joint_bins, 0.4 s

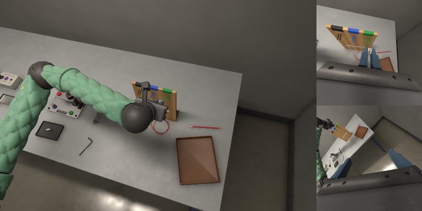R joints 84 43 -49 105 -72 75 16, 747 -86 438, 17 78 -60, 80 -46 -37, 110. L joints -19 98 36 112 -123 108 91, 625 730 328, 16 69 -71, 97 -23 0, 9. Torso joints 571. Camera 745 319 1038, -15 49 -86, 98 17 -7

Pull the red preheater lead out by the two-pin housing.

128 128 128 128 128 128 128 255 146 126 135 127 136 119 85 0 128
